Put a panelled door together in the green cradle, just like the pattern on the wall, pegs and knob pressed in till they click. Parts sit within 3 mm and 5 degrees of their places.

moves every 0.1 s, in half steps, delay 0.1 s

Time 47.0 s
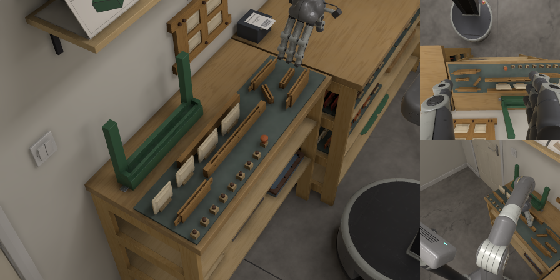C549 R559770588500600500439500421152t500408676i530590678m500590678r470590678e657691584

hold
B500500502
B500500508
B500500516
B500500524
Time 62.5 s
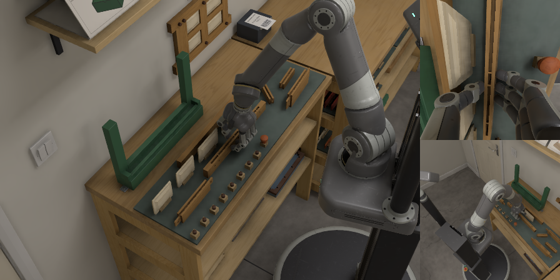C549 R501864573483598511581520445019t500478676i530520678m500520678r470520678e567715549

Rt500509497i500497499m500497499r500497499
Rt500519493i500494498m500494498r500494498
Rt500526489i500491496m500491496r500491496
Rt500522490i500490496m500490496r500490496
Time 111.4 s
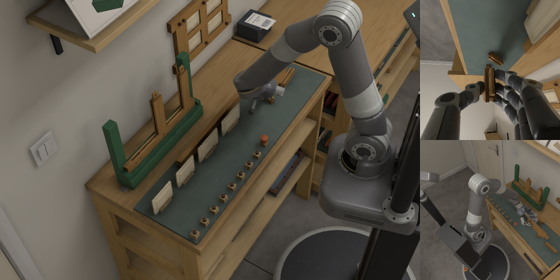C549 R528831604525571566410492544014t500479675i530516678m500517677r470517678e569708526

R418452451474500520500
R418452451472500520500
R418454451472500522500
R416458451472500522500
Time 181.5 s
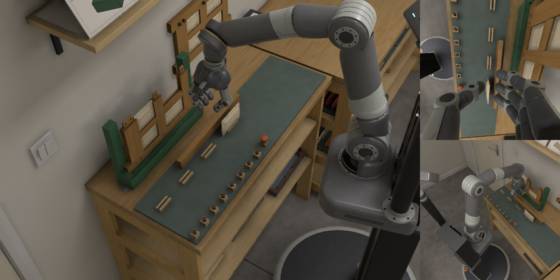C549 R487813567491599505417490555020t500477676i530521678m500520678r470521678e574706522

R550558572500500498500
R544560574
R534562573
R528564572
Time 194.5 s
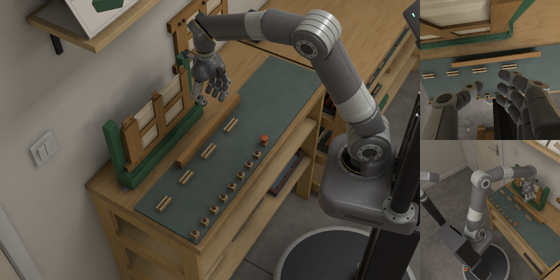C549 R482820580501600499574500567029t500473676i530525678m500525678r470525678e553715523

R512528505500538498500
R512530505498536496500
R510530505498536496500
R508530505500536498500
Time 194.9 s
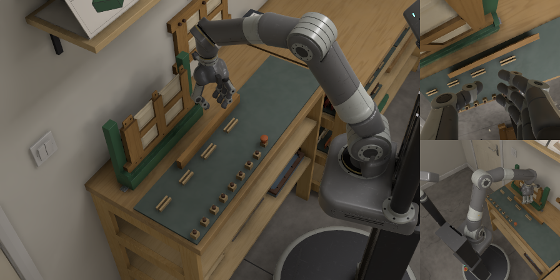C549 R485826581503600498590498543029t500473676i530525678m500525678r470525678e550717523

R506530506502538498500
R505530508500538498500
R501532508500536498500
R499532510500536496500
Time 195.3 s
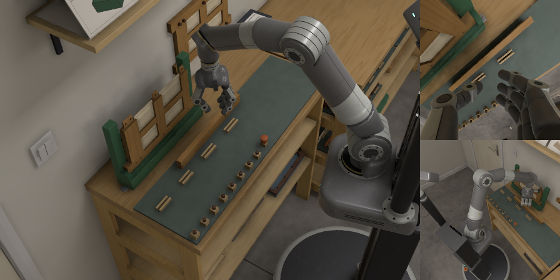C549 R486833583504600497599496516029t500473676i530525678m500525678r470525678e545719523

R497530508500536496500
R495530510502536496500
R493528511502538498500
R491528511500538498500
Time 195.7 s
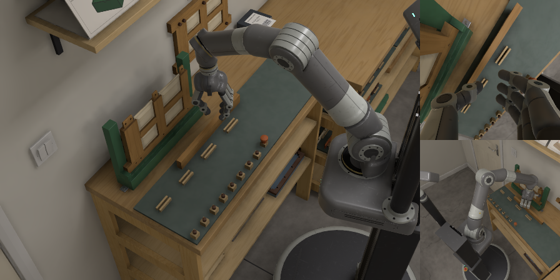C549 R484840585506600496599493487029t500473676i530525678m500525678r470525678e538724522

R491528513500536496500
R489528513502536496500
R485526511502536498500
R487526511502532498500
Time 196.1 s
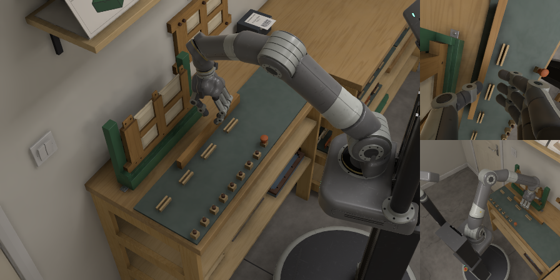C549 R482846587508600495591491460029t500473676i530525678m500525678r470525678e531730523

R489530509502526498500
R491530507502520498500
R496528504500512498500
R498522502500506500500
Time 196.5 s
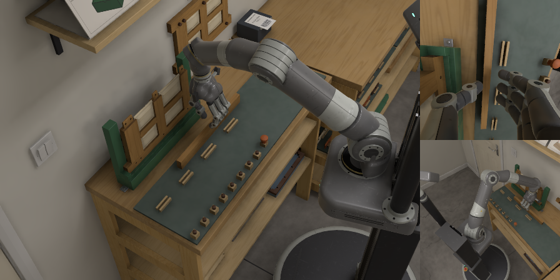C549 R480852589509599494584490446029t500473676i530525678m500525678r470525678e526736523

R500516502
hold
hold
hold
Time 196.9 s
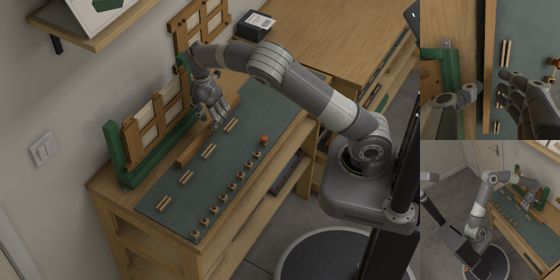C549 R480854589508599494583490445029t500473676i530525678m500525678r470525678e525737524

R498506500
R498516500e500504506
R498530500
R500538500
R498538500
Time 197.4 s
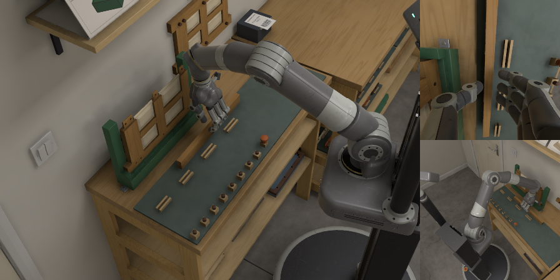C549 R480859589508599494583490445029t500473676i530525678m500525678r470525678e524739525

R500534500
R500522500
R502512500
hold
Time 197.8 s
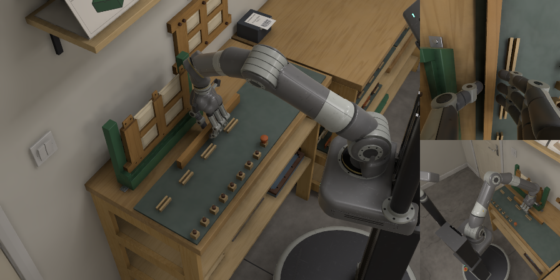C549 R479865589508599494583490445029t500473676i530525678m500525678r470525678e522742526

hold
hold
Rt500505500i500495500m500496500r500495500
hold
Rt500505500i500495500m500496500r500495500
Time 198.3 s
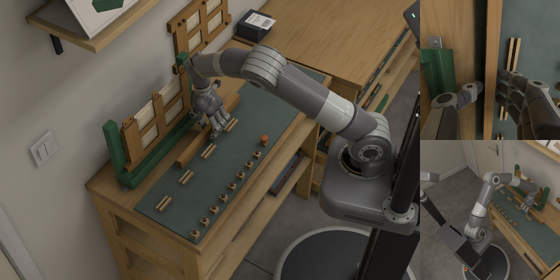C549 R480866589508600494583490445024t500476676i530522678m500523678r470522678e522742526

Rt500505500i500495500m500496500r500495500
Rt500501500i500495500m500496500r500495500
R500500500i500495500m500496500r500495500
Rt500499500i500500499m500496501r500500499
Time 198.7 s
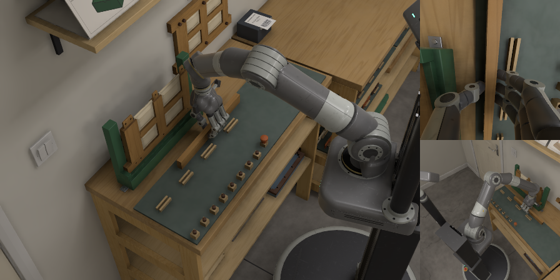C549 R480865589508600494583490445018t500477676i530518679m500518678r470518679e522742526

Rm500495500
Rt500502499i500498499m500500499r500498499
Rt500511497i500493499m500496498r500493499
Rt500519493i500489497m500492496r500489497
Rt500524490i500487496m500488496r500487496
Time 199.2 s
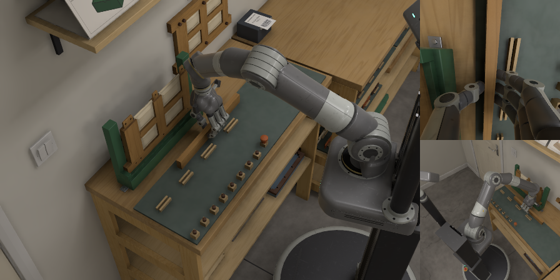C549 R479866589508600494583490445015t500479676i530517678m500517678r470517678e522742526

R500496500r500487495
R500490500502498500500i500487495m500488496
R502478498500494502500r500487495
R504466496500488502500
R504452496500480502500
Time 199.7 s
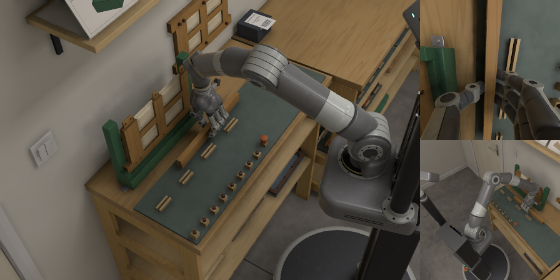C549 R480863589508600495585491448014t500479676i530516678m500516678r470516678e524739525

R504442494498472502500
R507436491498468502500
R511436487498466502500
R514438481500464504500
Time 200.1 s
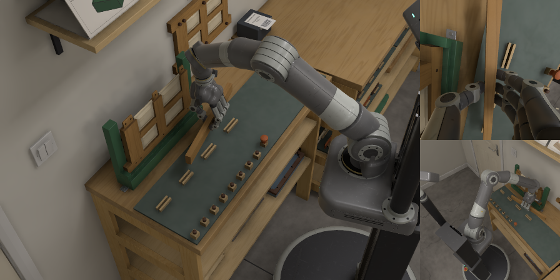C549 R481850587507600496594492467014t500479676i530516678m500516678r470516678e532730524

R516440477500462504500
R520442475498462502500
R522444474498464502500
R522448470498464502500
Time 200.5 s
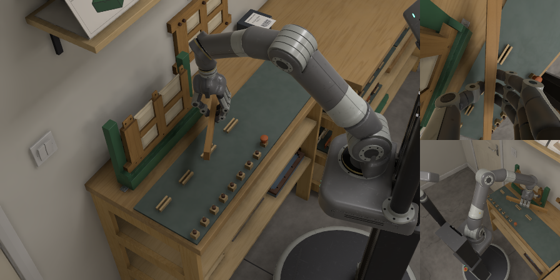C549 R485837582505600497600495496014t500479676i530516678m500516678r470516678e544720521

R525448468500464502500
R525452464500464502500
R527454462500464502500
R527454462500464500500
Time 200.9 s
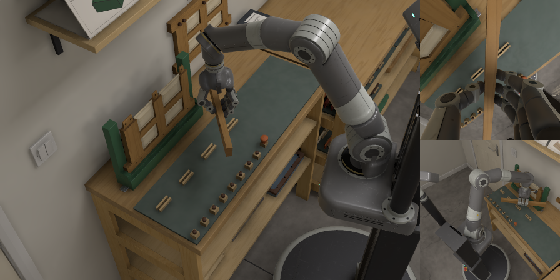C549 R490826575503600498597498524014t500479676i530516678m500516678r470516678e557712518

R529456460500464500500
R528458456498464502500
R530460456498464502500
R528462454500464500500
